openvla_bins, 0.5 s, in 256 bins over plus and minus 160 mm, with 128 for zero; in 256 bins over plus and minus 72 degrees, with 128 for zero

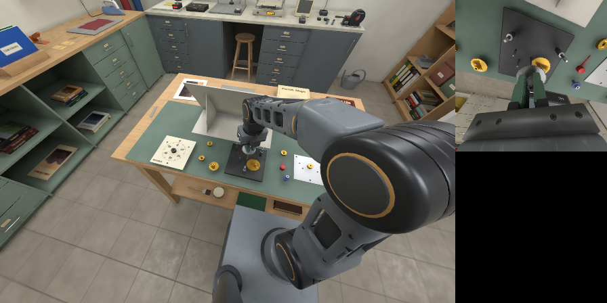R 87 -21 608, 0 56 83, 97 -20 13, 11. Camera 630, 0 -56 -83

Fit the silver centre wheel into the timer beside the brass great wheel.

128 132 134 128 128 128 0
